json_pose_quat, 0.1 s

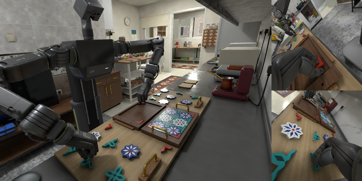R 477 -358 929, 0 0 -100, 49 87 0, 2, tips 13 28 105, 13 48 106, 5 37 62, -8 34 55, -18 33 50. L 395 81 940, 0 12 -99, 3 99 12, 8, tips 13 -24 105, 13 -54 106, 5 -36 59, -8 -34 52, -18 -33 47. Base. Camera 844 -537 1294, -59 73 -34, 79 61 -5
{"right": {"position": [0.477, -0.358, 0.929], "rotation": [0.000, 0.251, 0.968, -0.001], "gripper": 0.002, "thumb": [0.013, 0.028, 0.105], "index": [0.013, 0.048, 0.106], "middle": [0.005, 0.037, 0.062], "ring": [-0.008, 0.034, 0.055], "little": [-0.018, 0.033, 0.050]}, "left": {"position": [0.395, 0.081, 0.940], "rotation": [0.001, 0.016, 0.998, 0.058], "gripper": 0.008, "thumb": [0.013, -0.024, 0.105], "index": [0.013, -0.054, 0.106], "middle": [0.005, -0.036, 0.059], "ring": [-0.008, -0.034, 0.052], "little": [-0.018, -0.033, 0.047]}, "base": [0.000, 0.000, 0.000]}

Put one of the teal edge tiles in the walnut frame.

{"right": {"position": [0.477, -0.360, 0.929], "rotation": [0.000, 0.251, 0.968, 0.000], "gripper": 0.000, "thumb": [0.014, 0.034, 0.104], "index": [0.014, 0.043, 0.105], "middle": [0.005, 0.037, 0.059], "ring": [-0.008, 0.034, 0.053], "little": [-0.018, 0.033, 0.048]}, "left": {"position": [0.392, 0.085, 0.943], "rotation": [0.002, 0.011, 0.987, 0.159], "gripper": 0.009, "thumb": [0.012, -0.024, 0.105], "index": [0.013, -0.055, 0.106], "middle": [0.005, -0.036, 0.061], "ring": [-0.008, -0.034, 0.054], "little": [-0.018, -0.032, 0.049]}}
